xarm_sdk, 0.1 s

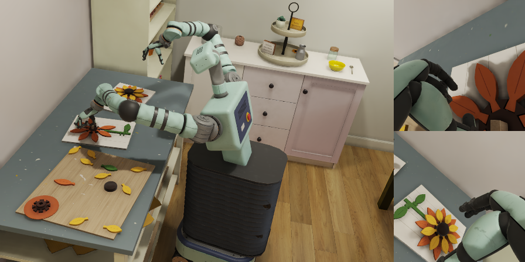R 516 -112 299, 0 0 -100, 100 0 0, 81, tips 13 -10 103, 18 89 104, 3 90 105. L 693 242 46, 1 1 -100, -61 -80 -1, 25, tips 13 -13 91, 13 -66 92, 5 -37 62. Base. Camera -250 1630 1173, 23 -80 -56, -94 -34 10
right.set_servo_cartesian([516.0, -111.8, 299.3, -179.8, -0.1, 90.0])
right.set_gripper_position(850)
right.move_thumb(12.7, -10.4, 103.3)
right.move_index(17.8, 89.0, 104.3)
right.move_middle(3.4, 89.6, 105.3)
left.set_servo_cartesian([693.2, 242.1, 45.6, -179.4, -0.3, -37.3])
left.set_gripper_position(266)
left.move_thumb(13.3, -13.4, 90.6)
left.move_index(13.1, -65.6, 91.9)
left.move_middle(5.2, -36.8, 62.1)
base.move(0.0, 0.0, 0.0)

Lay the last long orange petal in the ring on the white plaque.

right.set_servo_cartesian([516.1, -111.8, 299.3, -179.8, 0.0, 90.0])
right.move_thumb(12.6, -10.3, 103.3)
left.set_servo_cartesian([676.9, 291.6, 41.4, -179.4, -0.2, -30.2])
left.move_index(12.8, -65.7, 91.9)
left.move_middle(5.2, -36.8, 62.2)
